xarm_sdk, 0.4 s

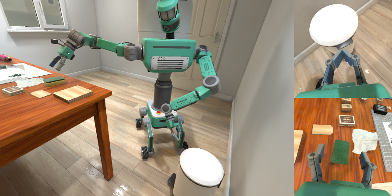R 221 -749 848, 43 -56 -70, -79 -61 0, 92. L 449 -19 414, 69 21 -69, 30 -96 0, 0. Base. Camera 1071 -380 1059, -87 19 -45, 19 98 4
right.set_servo_cartesian([220.8, -749.1, 847.9, 179.9, -45.3, -52.3])
right.set_gripper_position(674)
left.set_servo_cartesian([449.5, -19.0, 414.3, 179.9, -46.0, 17.3])
left.set_gripper_position(0)
base.move(0.0, 0.0, 0.0)

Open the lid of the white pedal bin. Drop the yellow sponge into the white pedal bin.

right.set_servo_cartesian([226.8, -754.8, 822.4, 179.9, -45.3, -52.3])
left.set_servo_cartesian([455.3, -22.6, 380.1, 179.9, -46.0, 17.3])
left.set_gripper_position(3)
base.move(0.0, 0.2, 0.0)
